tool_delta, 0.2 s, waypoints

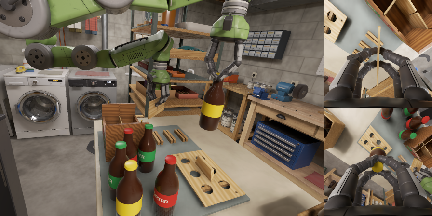R 171 59 476, 0 100 0, -92 0 40, 0, tips 20 -4 146, 18 7 146, -18 4 145, -18 -7 145. L 4 238 716, 2 100 0, -88 2 48, 0, tips 19 7 146, 18 -6 146, -18 -7 146, -18 7 146. Base. Camera 431, 4 34 94, 99 -11 0

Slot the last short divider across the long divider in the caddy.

R501501497500500500500t498516492i500479489m500481489r500519490 L537538504499500518500t500478487i500533477m500532479r500469480 B500500500
